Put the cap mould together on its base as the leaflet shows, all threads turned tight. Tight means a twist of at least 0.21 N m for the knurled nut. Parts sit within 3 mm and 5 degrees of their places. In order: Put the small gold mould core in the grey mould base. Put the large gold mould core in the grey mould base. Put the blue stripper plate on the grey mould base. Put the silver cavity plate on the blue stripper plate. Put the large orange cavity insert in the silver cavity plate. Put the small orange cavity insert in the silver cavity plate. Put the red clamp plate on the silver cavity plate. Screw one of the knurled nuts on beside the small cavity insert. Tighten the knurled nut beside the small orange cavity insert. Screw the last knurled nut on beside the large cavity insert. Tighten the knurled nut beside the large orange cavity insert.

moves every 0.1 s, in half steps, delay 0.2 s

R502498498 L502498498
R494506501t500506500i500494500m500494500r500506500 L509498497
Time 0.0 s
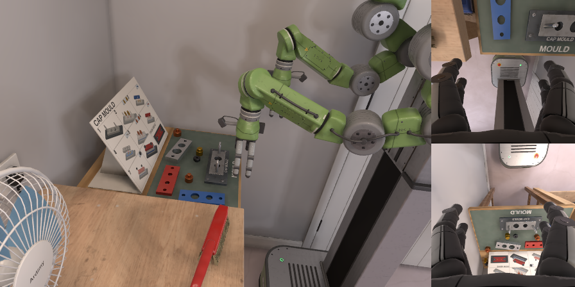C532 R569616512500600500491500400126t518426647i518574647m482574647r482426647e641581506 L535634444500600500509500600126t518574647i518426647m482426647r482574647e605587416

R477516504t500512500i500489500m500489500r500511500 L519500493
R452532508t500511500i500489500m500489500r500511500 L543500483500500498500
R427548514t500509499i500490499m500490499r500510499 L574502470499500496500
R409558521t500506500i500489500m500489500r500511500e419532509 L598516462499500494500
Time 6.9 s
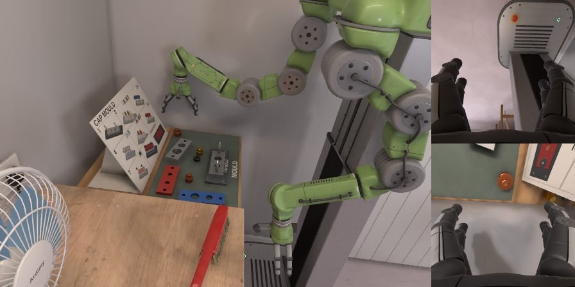C532 R474650558500598517400500500126t518426646i518574646m482574646r482426647e545609523 L575707414517599499505500600126t518574647i518426647m482426647r482574647e628603402

hold
R498504502498500500500
R495510505494500499500
R488520508492500501500
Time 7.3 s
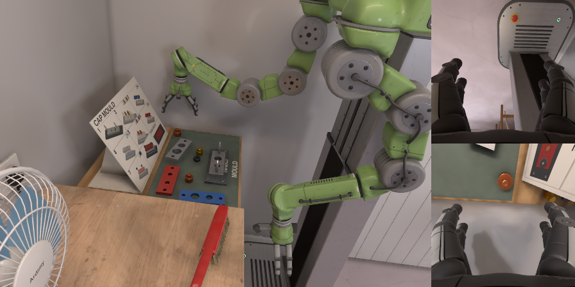C532 R474650558500598517400500499126t518426647i518574646m482574646r482426647e545609523 L575707414517599499505500600126t518574647i518426647m482426647r482574647e628603402

R482528511490500500500
R473536514488500500500
R467540513488498500500
R464540510492498501500
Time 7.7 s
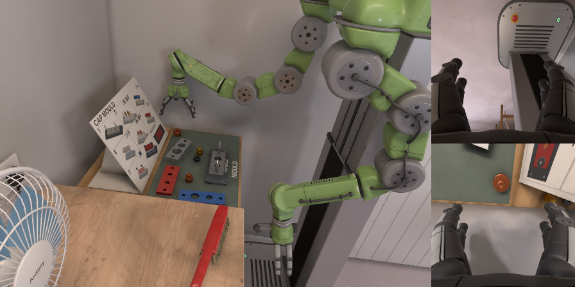C532 R471656559500599511400500499126t518426647i518574646m482574646r482426647e542608526 L575707414517599499505500600126t518574647i518426647m482426647r482574647e628603402

R461534506
R459530503498498502500
R461526502
R469526501500498502500
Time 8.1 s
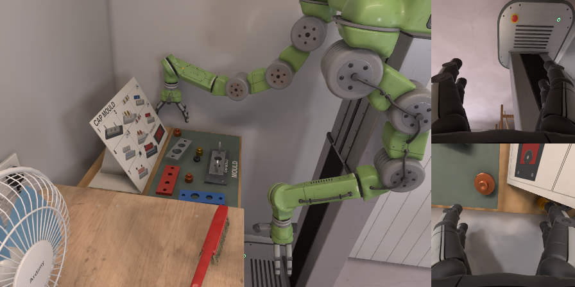C532 R463664561501600505400501499126t518426647i518574646m482574646r482426647e535606530 L575707414517599499505500600126t518574647i518426647m482426647r482574647e628603402

R480530501502496502500
R488530500
R496528499500498502500
R500522500
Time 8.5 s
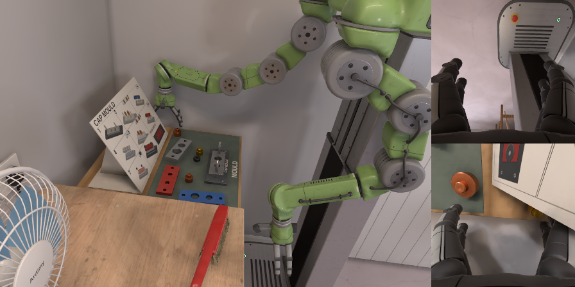C532 R457671562501600505400501496126t518426647i518574646m482574646r482426647e529602531 L575707414517599499505500600126t518574647i518426647m482426647r482574647e628603402

R504518499
R504510499
hold
hold
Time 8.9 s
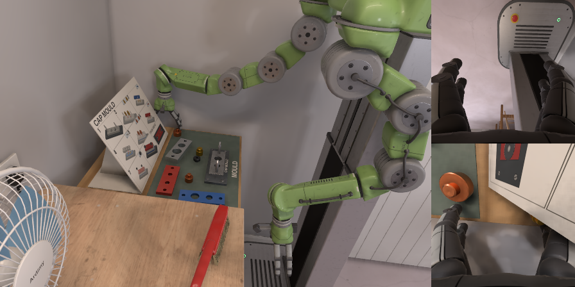C532 R457676562500600505400501496126t518426647i518574646m482574646r482426647e528602532 L575707414517599499505500600126t518574647i518426647m482426647r482574647e628603402

R500498500
hold
hold
hold
hold
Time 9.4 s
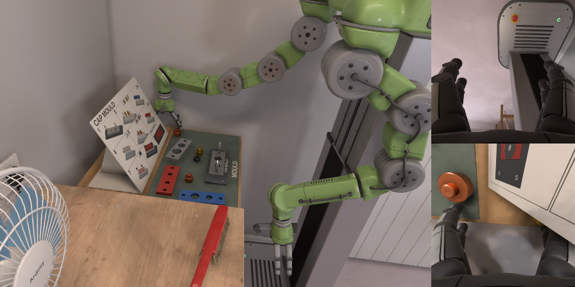C532 R456676562500600505400500496126t518426647i518574646m482574646r482426647e528602532 L575707414517599499505500600126t518574647i518426647m482426647r482574647e628603402

R504498499
R504496499
hold
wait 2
R504500499
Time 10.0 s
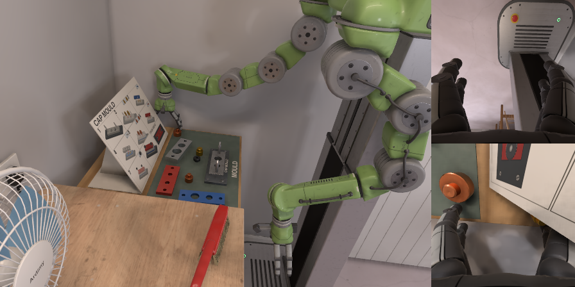C532 R457675562500600505400500496126t518426647i518574646m482574646r482426647e528603532 L575707414517599499505500600126t518574647i518426647m482426647r482574647e628603402

R509500497
R512498498
R519498497
R525498496
R529498497
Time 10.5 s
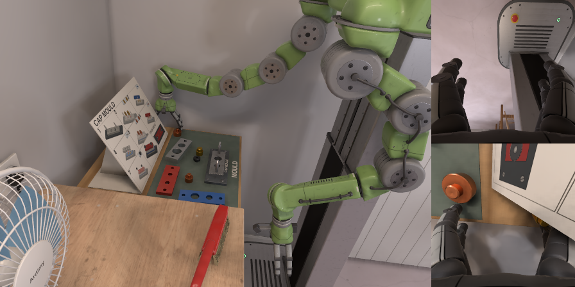C532 R458676562500600505400500496126t518426647i518574646m482574646r482426647e529604531 L575707414517599499505500600126t518574647i518426647m482426647r482574647e628603402

R535498496m500499501
R539500496
R539500496i500499501
R537498496
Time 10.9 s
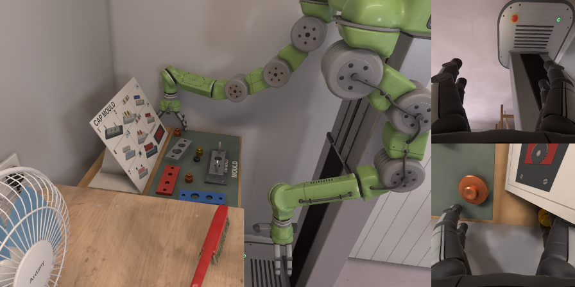C532 R464675561500600505400500496126t518426647i518574646m482575646r482426647e535608530 L575707414517599499505500600126t518574647i518426647m482426647r482574647e628603402

R535498496
R533498495
R529498497498500500500
R523498496
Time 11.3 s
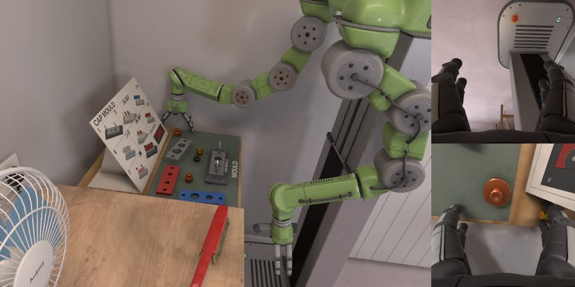C532 R471675560500600505400500496126t518426647i518574647m482574647r482426647e543613528 L575707414517599499505500600126t518574647i518426647m482426647r482574647e628603402

R515500496
R508498499
R506500499
hold
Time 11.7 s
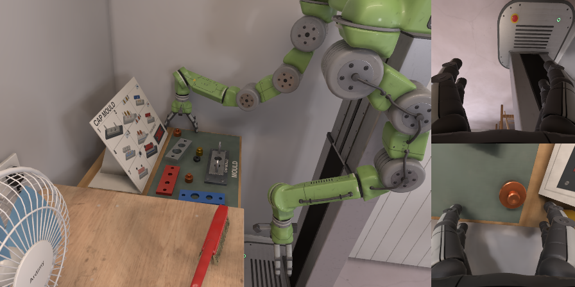C532 R476675560500600504400500496126t518426647i518574647m482574647r482426647e547615527 L575707414517599499505500600126t518574647i518426647m482426647r482574647e628603402

hold
hold
R498494500500502500500t500505500i500495500m500495500r500505500
R496488499502504500500t500511500i500489500m500489500r500511500
R488478498504506501500t500511499i500489499m500489499r500511499
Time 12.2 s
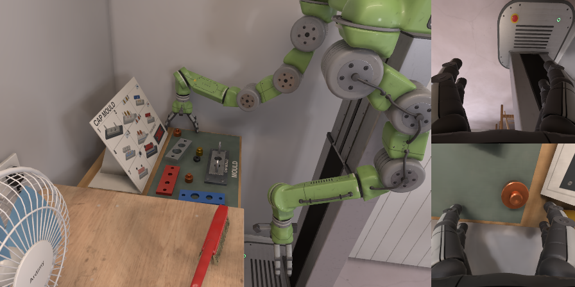C532 R477675560500600504400500496126t518426647i518574647m482574647r482426647e547615526 L575707414517599499505500600126t518574647i518426647m482426647r482574647e628603402

R478472496506510501500t500509499i500490499m500490499r500511499
R466468496504512501500t500506499i500490499m500490499r500511499
R460470499504512499500t500505500i500488500m500488500r500512500
R455474505504512499500t500505500i500488500m500488500r500513500
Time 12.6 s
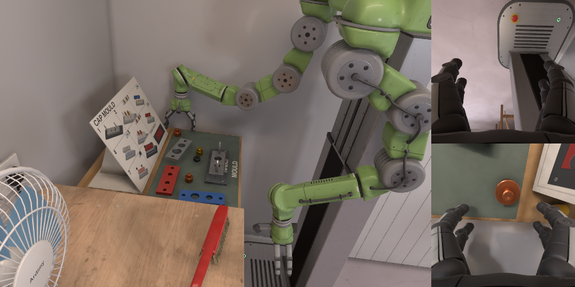C532 R474672560500600506400500501106t518439647i518561647m482561647r482439646e545614526 L575707414517599499505500600126t518574647i518426647m482426647r482574647e628603402

R450482506502512500500t500507500i500488500m500487500r500513500
R452488508500514502500t500508500i500488500m500488500r500513500
R454492507500516502500t500509500i500488500m500488500r500513500
R459498505502516500500t500509500i500488500m500488500r500511500
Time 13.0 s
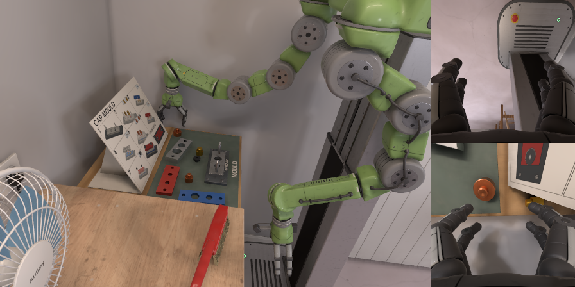C532 R464667560501600509400500510085t518446646i518547647m482547646r482454646e536608528 L575707414517599499505500600126t518574647i518426647m482426647r482574647e628603402

R463504506502514500500t500509500i500495500m500495500r500505500
R471514505t500509500i500495500m500495500r500504500
R477520504502500502500t500511500i500497500m500497500
R485530506502488502500t500504500i500493499m500493499r500507499
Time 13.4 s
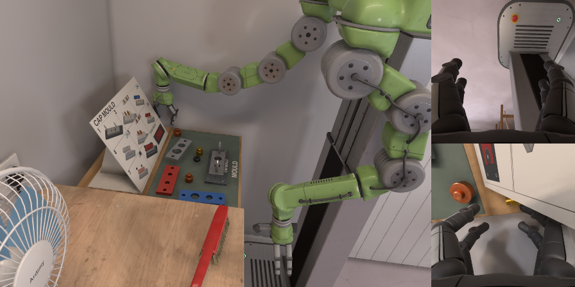C532 R455667562503600509402501521061t518457646i518534647m482534647r482467646e526600531 L575707414517599499505500600126t518574647i518426647m482426647r482574647e628603402

R491534505500478502500t500515497i500475493m500475493r500524493
R497530504500476500500t500503500i500499500m500500501r500500501
R502518502500480500500t500510498i500490498m500490498r500509498
R504510501500488502500t500497501i500513503m500512503r500488503
